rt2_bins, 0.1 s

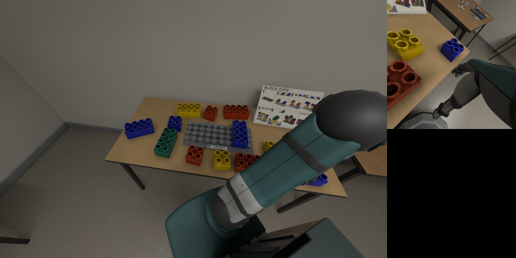R 69 -395 151, 24 14 -96, -35 -91 -22, 96, tips 16 -12 123, 21 106 124, 4 107 125. Base. Camera 9 141 856, 60 -27 -75, -41 -91 0

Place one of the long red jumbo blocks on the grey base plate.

0 128 128 128 128 128 128 0 128 128 128 128 128 128 128 128 128 146 128 124
